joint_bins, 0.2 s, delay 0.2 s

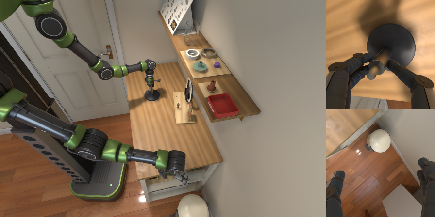R joints 6 39 50 8 -111 12, 691 -275 1034, 30 -4 -95, 90 -31 29, 126, tips 0 -75 146, 12 74 147, -12 74 147. L joints 34 21 62 18 -97 51, 503 504 926, 4 30 -95, -8 -95 -30, 19, tips 0 19 145, 12 -18 146, -12 -17 146. Torso joints 834. Base. Camera 639 -552 1917, -2 64 -77, 100 5 1

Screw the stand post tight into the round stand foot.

128 128 128 128 128 128 255 128 128 128 128 128 128 128 128 128 128 127 129 92 127 35 9 128 128 128 128 128 128 128 128 128 128 128 128 128
